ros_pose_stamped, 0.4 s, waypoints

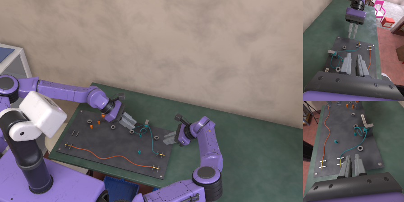R 570 -229 56, -8 70 -71, 99 12 0, 14. L 527 -70 137, 12 -76 -64, -99 -15 0, 18. Base. Camera -241 -426 1196, 65 23 -73, 37 -93 4
right_pose: {position: {x: 0.5698, y: -0.2291, z: 0.0560}, orientation: {x: -0.614, y: -0.691, z: -0.254, w: 0.285}}
right_gripper: {position: 0.0143}
left_pose: {position: {x: 0.5268, y: -0.0704, z: 0.1370}, orientation: {x: 0.688, y: -0.588, z: 0.322, w: 0.278}}
left_gripper: {position: 0.0182}
base: {forward: 0.0000, left: 0.0000, turn_left: 0.000}

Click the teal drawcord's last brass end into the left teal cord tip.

right_pose: {position: {x: 0.5141, y: -0.2381, z: 0.0294}, orientation: {x: -0.585, y: -0.647, z: -0.330, w: 0.360}}
left_pose: {position: {x: 0.5267, y: -0.0704, z: 0.1370}, orientation: {x: 0.688, y: -0.588, z: 0.322, w: 0.278}}
